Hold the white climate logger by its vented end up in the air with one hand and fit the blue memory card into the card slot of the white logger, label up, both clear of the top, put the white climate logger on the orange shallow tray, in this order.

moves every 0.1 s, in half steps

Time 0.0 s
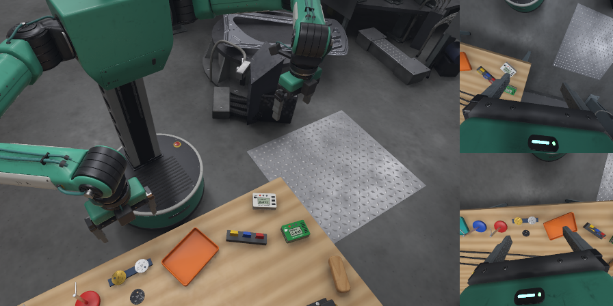C552 R447667323500600500580500560110e356623343 L550648404500600500580500560110e557606496

R498498501500500500460 L498498501500500500468
R508502504499496498460 L498504497500496500500
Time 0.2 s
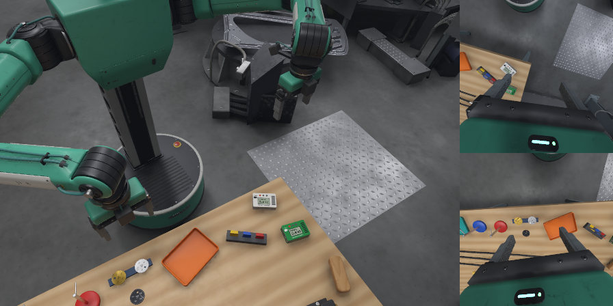C552 R447667323500600500580500560085e356623343 L550648404500600500580500560093e557606496

R522506506499492498460 L497514490501492502500
R547514509496484495466 L496534475502482506500
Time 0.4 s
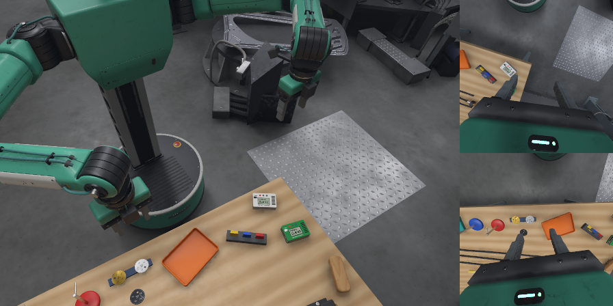C552 R450667323501600499577500563045e358623343 L549650402499600500577500563078e557607495

R577524514497474492500 L495554458505470509500
R600532518494466489500 L494570447506462511500
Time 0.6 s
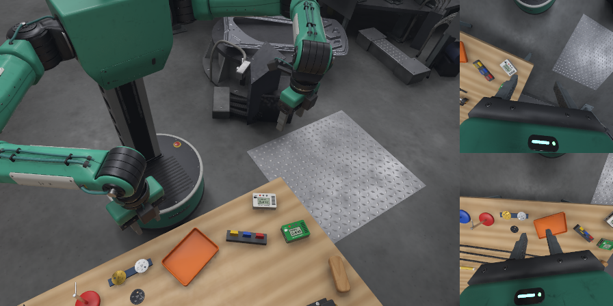C552 R459671325504600498570498571040e364625343 L549657397495600502569502572078e556609490

R612534519493460488500e588520505 L492576441506458511500
R616536521493458488500e594518510 L490578439506456511500
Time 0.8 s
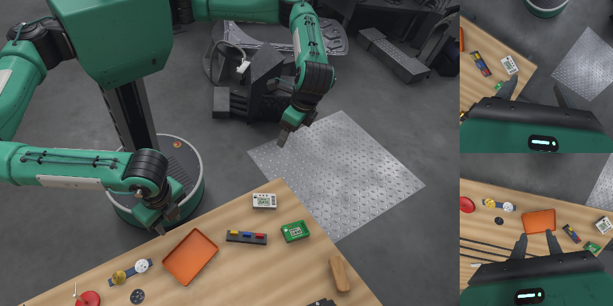C552 R471675326509600497558497581040e372627344 L548665390490599504556503583078e555613483

R616534521493458488500e592516514 L489578437506454511500
R616536521493460488500 L491578436504454512500
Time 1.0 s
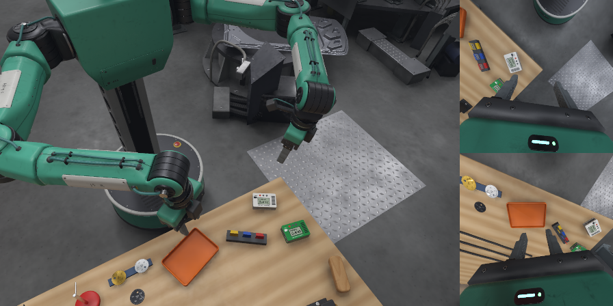C552 R484679329513599496545497589040e382629345 L547674383485599504541502591078e552617476

R616536521492460486500 L491578433503454510500e467548429
R613538521492460486500 L492578438505456509500e463544433
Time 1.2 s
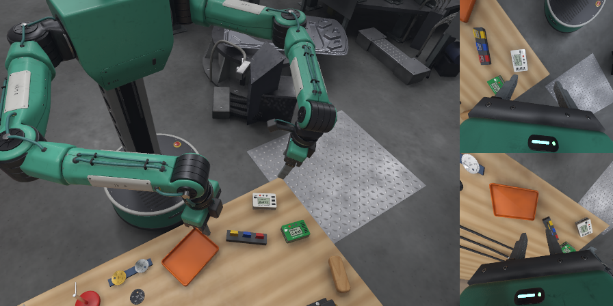C552 R496683331518598496531498595040e392631348 L547683376481598503525502597078e549622469

R606540521493464488500 L491574443505462509500
R589544519494470489500 L493568452503470508500
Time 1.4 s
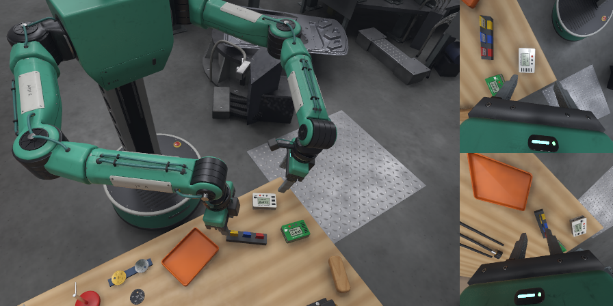C552 R507687333522597497519499598040e401634351 L546691370477597502512501599078e546627462

R570546514495478491500 L493560462502476506500
R547540509498486494500 L495546474500484503500
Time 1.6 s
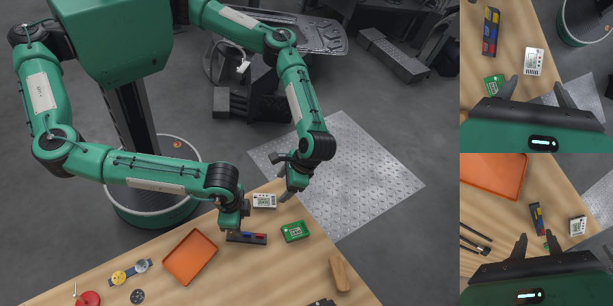C552 R514693334525597498512499599040e408637355 L546697366474597501504500600078e542632458

R528528506498492497500 L495530484498492501500
R511514504 L498514494500496500500
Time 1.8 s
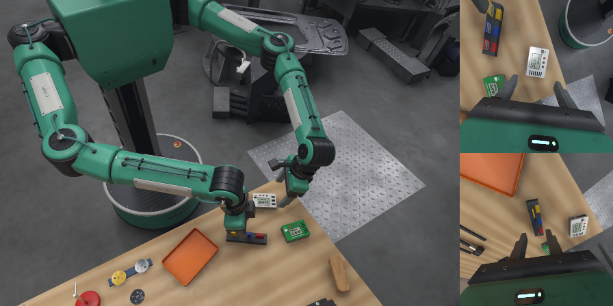C552 R517695335525597498509500600040e411639357 L546700365474596501502500600078e540634456

hold
L497498502
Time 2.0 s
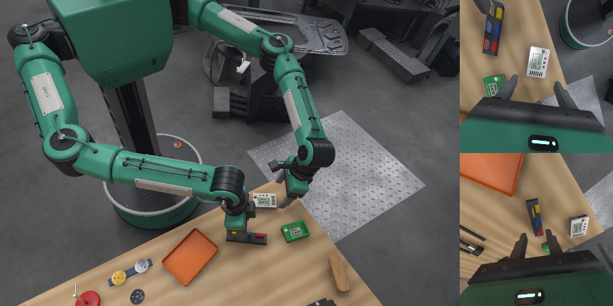C552 R517696335526597498509500600040e412640357 L546701364474597501502500600078e540635455

L497498502
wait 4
R497496502 L495496504
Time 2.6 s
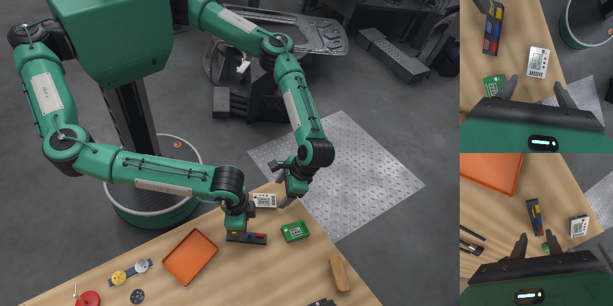C552 R517696335526597497509500600040e412640357 L546701364474597501502500600078e540635455

R495496504 L495494504
hold
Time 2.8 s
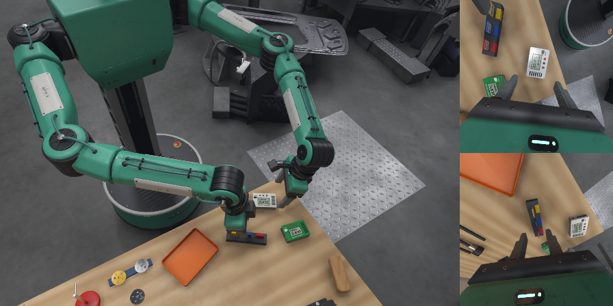C552 R517695335526597497509500600040e411640357 L545700365474597501502500600078e540635455

hold
L497498502
hold
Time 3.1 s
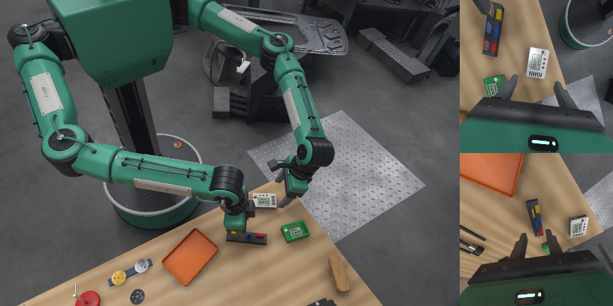C552 R517695335526597497509500600040e411640357 L545700365474597501502500600078e540634455

R498502501500500500480 L497502502
R501510502 L494510502
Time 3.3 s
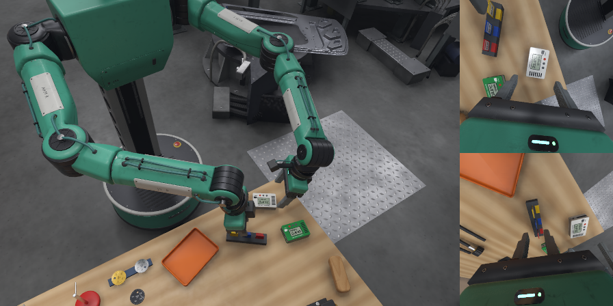C552 R517696335526597497509500600021e411640357 L545701365474597501502500600078e540635455

R503522500 L488522501500500500492
R506536501500498500500 L486536501
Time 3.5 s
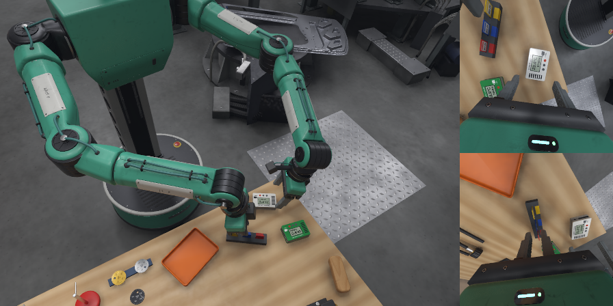C552 R518699335526597498509500600020e412641358 L544704365474597501502500600070e540636455

R508542501 L486542501e487520490
R508538501 L488542501
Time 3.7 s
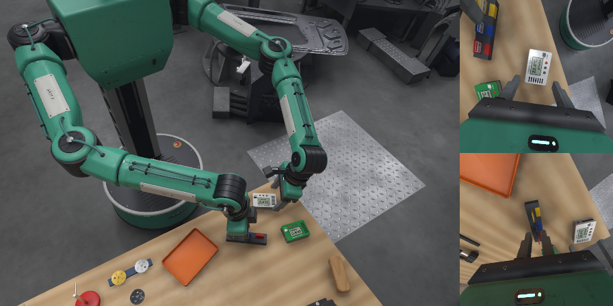C552 R519704334525597498509500600020e414643359 L543709364474597501502500600070e539638455

R504528502 L490534503
R501518502 L492524503
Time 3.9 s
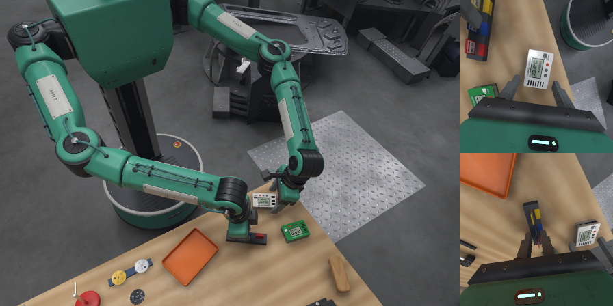C552 R520707335526597498508500600020e415645360 L542713365474597501502499600070e539640454

R500508500 L494510502
L496504501
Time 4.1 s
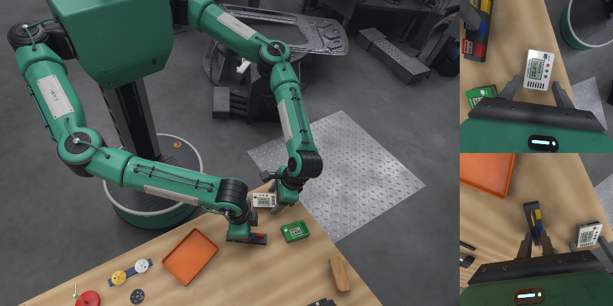C552 R520707334526597498509500600020e416646361 L542713365474597501502500600070e539641454

hold
hold
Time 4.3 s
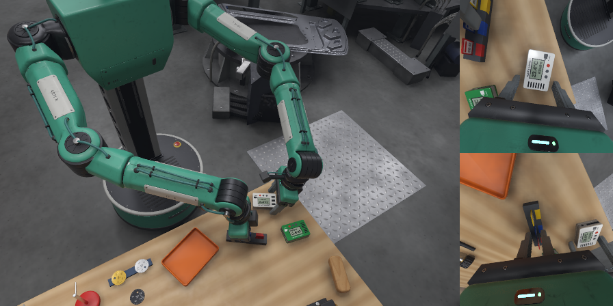C552 R520708334526597498509500600020e416646361 L542714365474597501502500600070e539641454

R497498502500500500480 L497496502499500498460
L497496502499500498460
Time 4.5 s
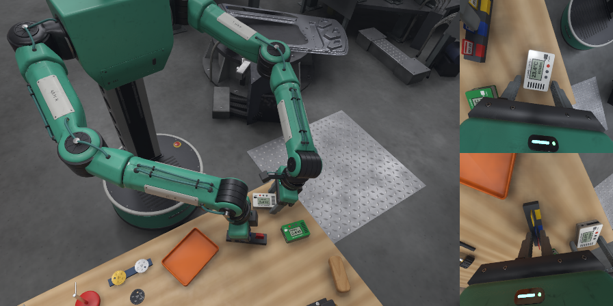C552 R520708334526597498509500600005e416646361 L542714364474597500502500600053e539641454

L498498504500500500460
L500498503500500500490
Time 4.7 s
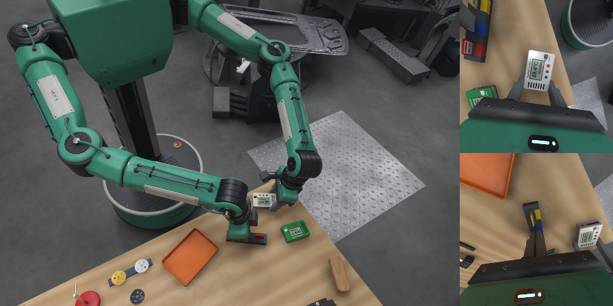C552 R520708334526597498509500600001e416646361 L542714365474597500502500600049e539641455

L498498501500500500490
L497498502500500500490
L497498502
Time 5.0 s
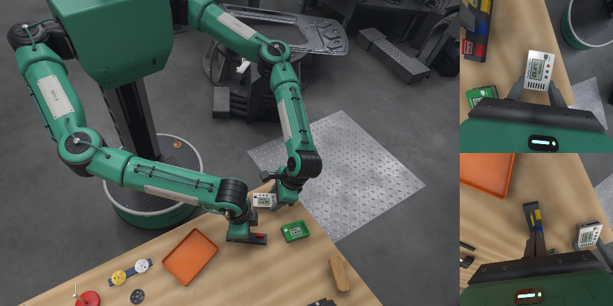C552 R520708334526597498509500600001e416646361 L542714365474597500502500600049e539641455

hold
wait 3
R498492501 L497494502
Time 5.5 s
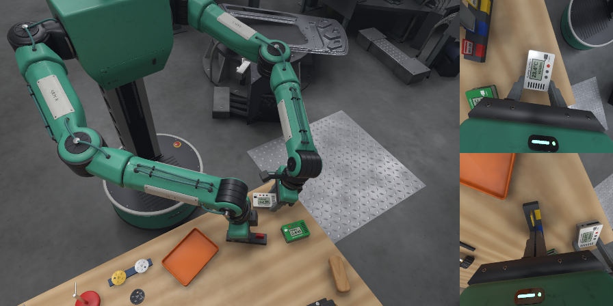C552 R520708334526597498509500600001e416646361 L542714365474597500502500600049e539641455

R498488501 L497488502
R497478502e508486501 L497474500500498500500
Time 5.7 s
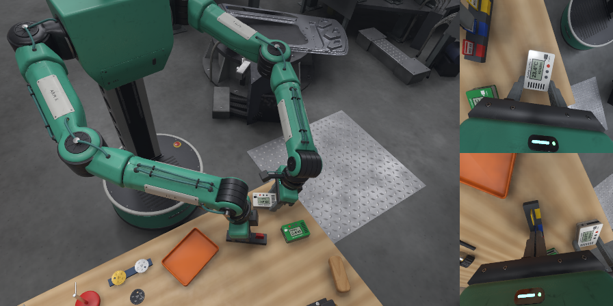C552 R520707334525597498509500600001e416646361 L542713365474597500502500600049e539641455

R497470502 L494462499498494501500
R496460501503502498500 L489452496498486504500
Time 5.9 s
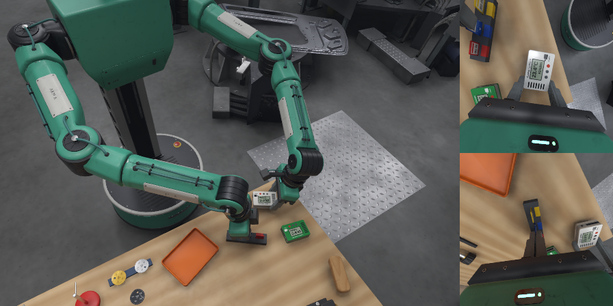C552 R520704334526597498509500600001e416643360 L541709364474597500500500600049e540639455

R493458501509504495500 L485450494498478507500
R489452499521508491500 L479452489496470508500
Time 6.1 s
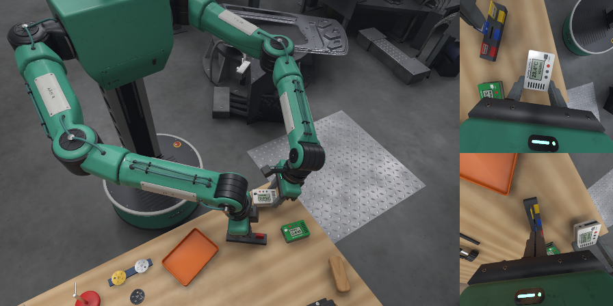C552 R520701334526596499509498600001e414642359 L541706364473596498495501600049e541637457

R486450498533512487500 L476454486495464509500e510484510
R482454499542516482500 L475456484496460511500e509484511
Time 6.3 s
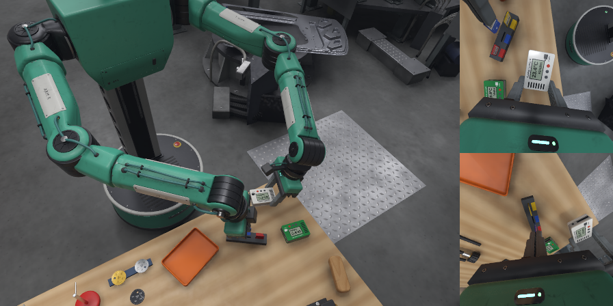C552 R518694334531594510514485598001e412642358 L538700362470595491479502598049e543635459

R480460498548520480500 L474460483496458511500e507490509
R479464496550520479500 L474462483494458512500e510492513
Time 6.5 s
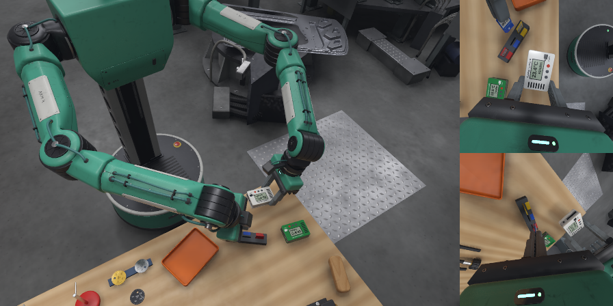C552 R516690334539589523519468593001e408644356 L535696360468593485464503593049e544633461

R480466498550520479500 L474462483494458512500
R479468496550520479500 L476462483496458511500
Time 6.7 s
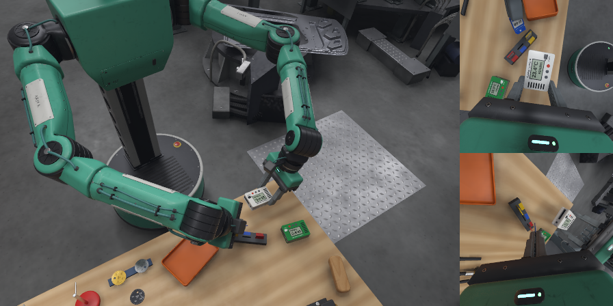C552 R515687333547581536523450584001e404647354 L533692358467592478450503586049e546632463

R481466495550520479500 L476462483496460511500
R479466493550520479500e475528497 L478464484495462509500
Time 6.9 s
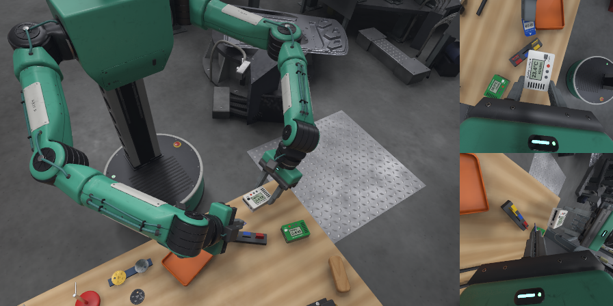C552 R513683332556569546524434571001e401651354 L531688355467590472437502578049e547630464

R479464493548520480500 L480466488495464509500
R482464494546518481500 L485474491496472508500
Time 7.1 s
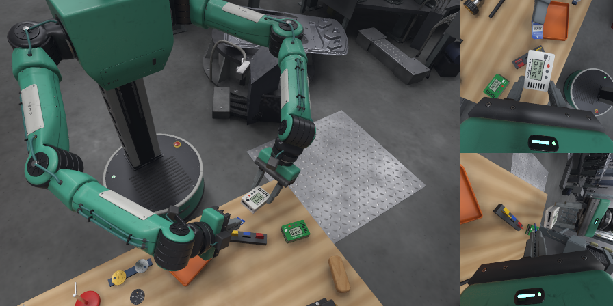C552 R511679331564556552524421556001e396654353 L529685354468588465427501569049e548628466

R486470498546518481500 L489486496497484505500
R497478505542516482500 L496492498498492501500
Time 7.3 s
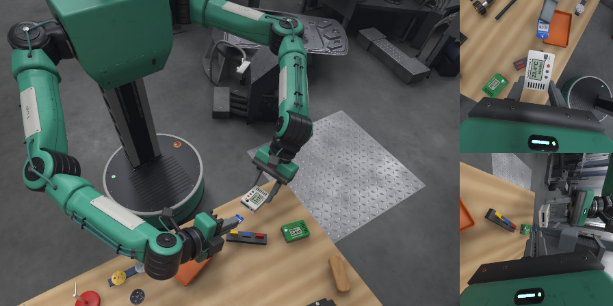C552 R509676331571543556521411540001e394658353 L528683353469587462423500563049e548628467

R504486512535514486500
R510492515524510489500
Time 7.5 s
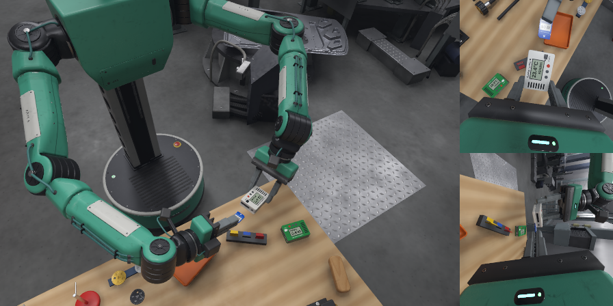C552 R510675332576531557518405527001e392663354 L528683353470587462422500562049e548628467

R507496515515506493500
R504498512
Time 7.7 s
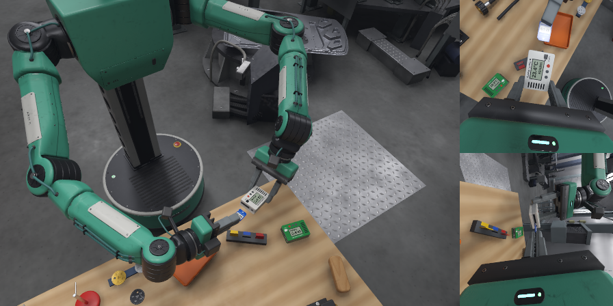C552 R511675333578526557517404521001e391666355 L528683353470587462422500562049e548628467

hold
hold
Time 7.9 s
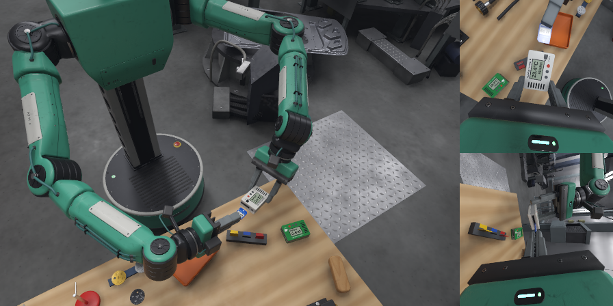C552 R511675333578525557516403520001e391666355 L528683353470587462422500562049e548628467

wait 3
R500498503
hold
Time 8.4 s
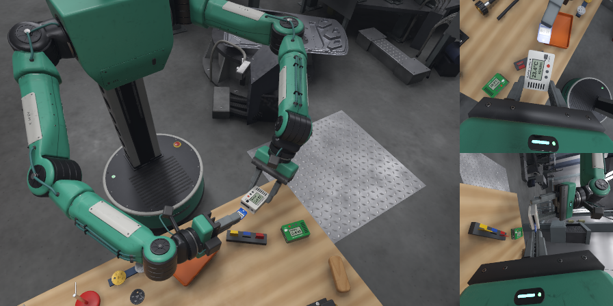C552 R511675333578525557516403520001e391666355 L528683353470587462422500562049e548628467

R498498504 L500498503
R498498504
hold
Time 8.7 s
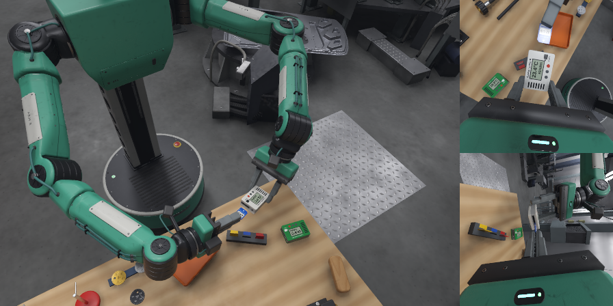C552 R511675333578525557516403520001e391666355 L528683353470587462422500562049e548628467

hold
R498498507
R496500511
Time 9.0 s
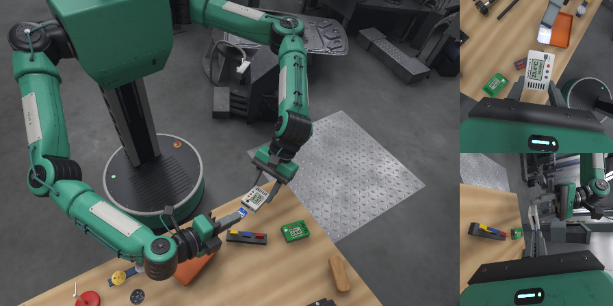C552 R511675334578525557516403520001e391666355 L528683353470587462422500562049e548628467

R494502518502500499500
R493502521
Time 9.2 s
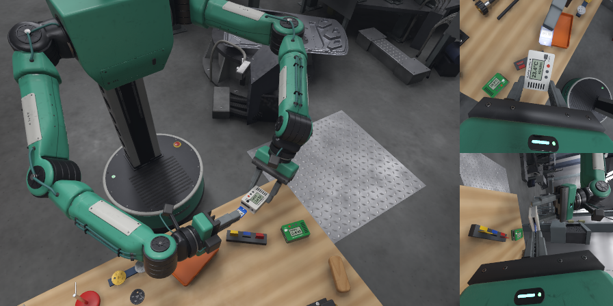C552 R511675335578525557516403520001e390667355 L528683353470587462422500562049e548628467

R498500517
R501498512
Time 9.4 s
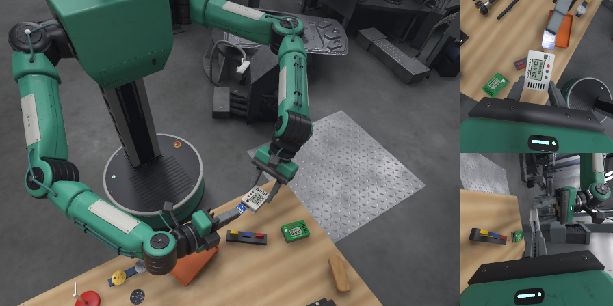C552 R511676337578524557516403519001e389669355 L528683353470587462422500562049e548628467

hold
hold
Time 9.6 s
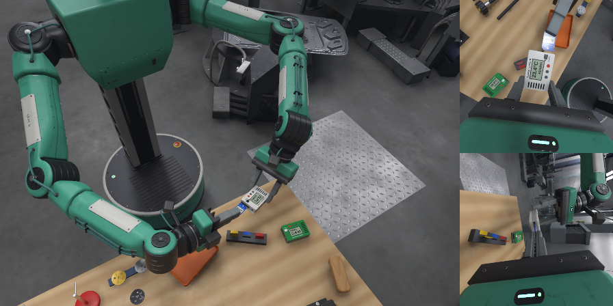C552 R511676337578524557516403519001e389669356 L528683353470587462422500562049e548628467

hold
R500498503500500497500
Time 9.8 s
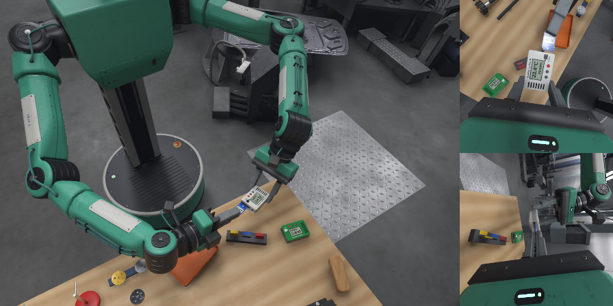C552 R511676337578524558516403519001e389669356 L528683353470587462422500562049e548628467

R500500503
R501502502500500497500
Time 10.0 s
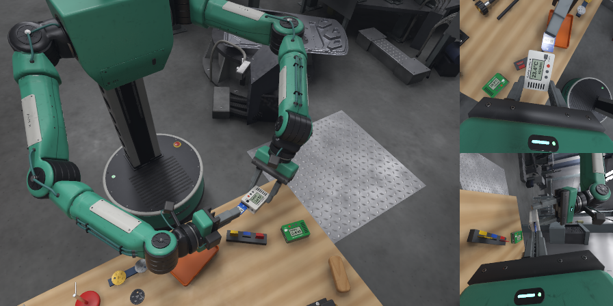C552 R511676337578523558515403519001e389669356 L528683353470587462422500562049e548628467

hold
hold
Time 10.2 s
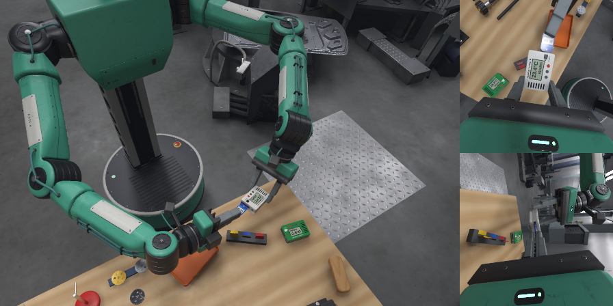C552 R512676337579523558514403519001e390670356 L528683353470587462422500563049e548628467

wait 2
R498498504
R501500504
R501500504
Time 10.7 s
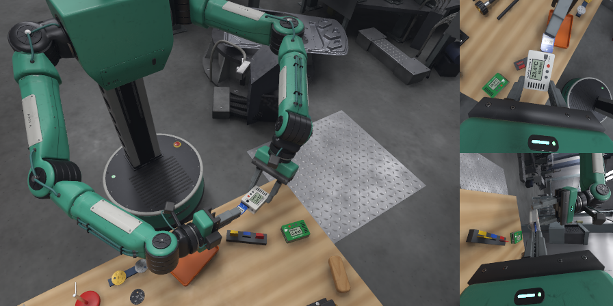C552 R512676338579523558514403519001e390670356 L528683353470587462422500563049e548628467

R502500506
R502500509
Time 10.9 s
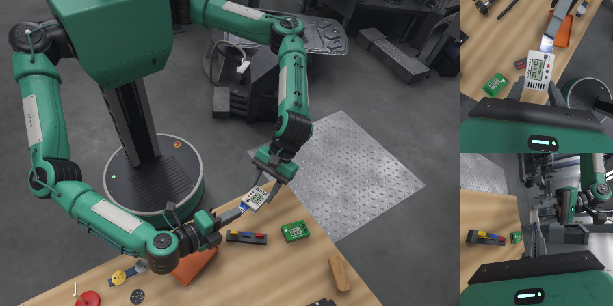C552 R512677338579523558514403519001e390670356 L528683353470587462422500562049e548628467

R503500510
R504500512
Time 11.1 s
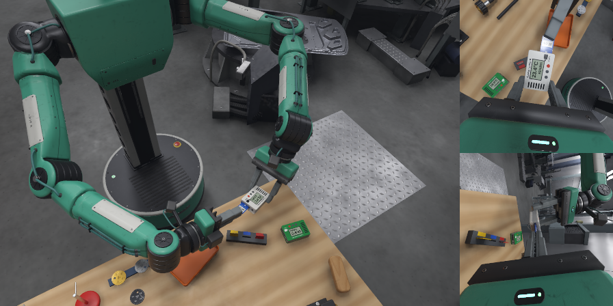C552 R512677338579523558514403519001e390670357 L528683353470587462422500563049e548628467

R506500511
R506500511
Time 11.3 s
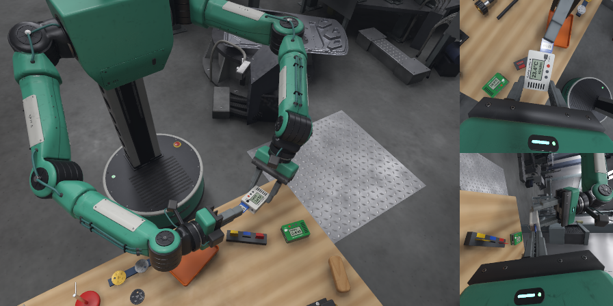C552 R513677339579522558514403519001e390670357 L528683353470588462422500563049e548628467

R507500512 L497496500498500501500
R505500513
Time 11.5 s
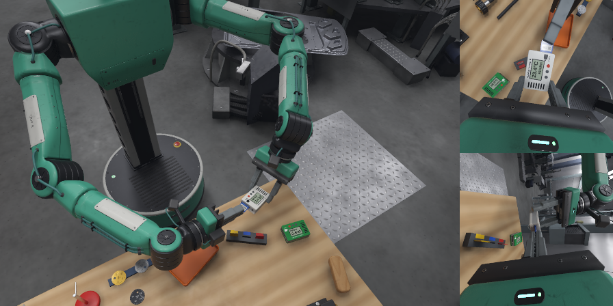C552 R514677340579523558514403519001e391671357 L528683353470588462422500563049e548628467

R505500513
R505502513500500500500
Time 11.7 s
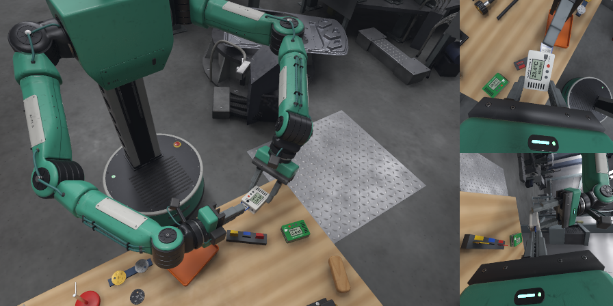C552 R514678341579523557514403519001e391671357 L528683353470587462422500563049e548628467

R508502514
R508502514e512496503
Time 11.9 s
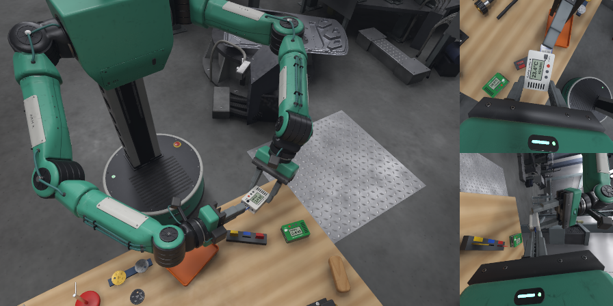C552 R515678342579522557514403519001e391671358 L528683353470588462422500563049e548628467

R507502515e510494500
R507502515e510498503
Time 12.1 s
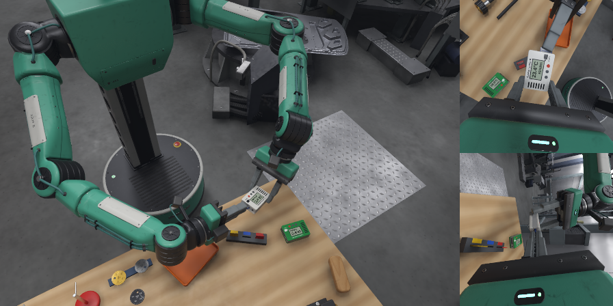C552 R516678343579522557514403519001e391671357 L528683353470588462422500563049e548628467

R507500515
R508500517
